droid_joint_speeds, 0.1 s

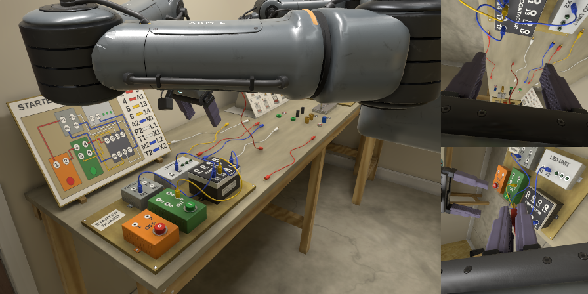R joints 100 49 -100 97 -42 36 -58, 539 -100 1128, 0 77 -64, 53 -54 -65, 10. L joints 89 42 -83 110 -68 12 71, 465 67 1079, 0 -50 -87, 100 0 0, 75. Torso joints 615. Base. Camera -19 642 1353, 54 -72 -43, -80 -60 0

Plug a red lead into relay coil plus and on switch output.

[0.17, -0.08, 0.16, -0.09, -0.23, 0.14, 0.37, 1.00, -0.02, -0.51, -0.03, -0.43, 0.03, -0.11, 0.04, 0.20, 0.000, 0.000, 0.000, 0.00]
